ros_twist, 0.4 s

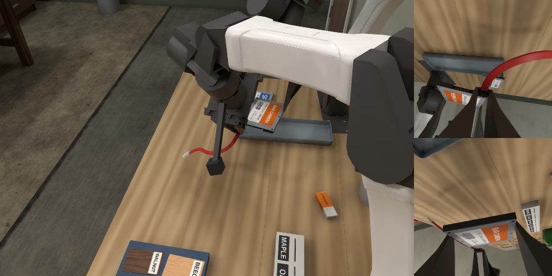R 245 -127 137, 22 61 -76, -95 31 -3, 69. L 307 -20 145, -24 -60 -77, 95 -32 -4, 13. Camera 287 530 598, 11 -75 -65, -99 -12 -4

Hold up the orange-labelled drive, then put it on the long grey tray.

right_twist: {linear: {x: 0.000, y: 0.000, z: 0.000}, angular: {x: 0.00, y: 0.00, z: 0.00}}
right_gripper: {position: 0.059}
left_twist: {linear: {x: -0.027, y: -0.019, z: -0.023}, angular: {x: 0.01, y: -0.07, z: 0.12}}
left_gripper: {position: 0.008}
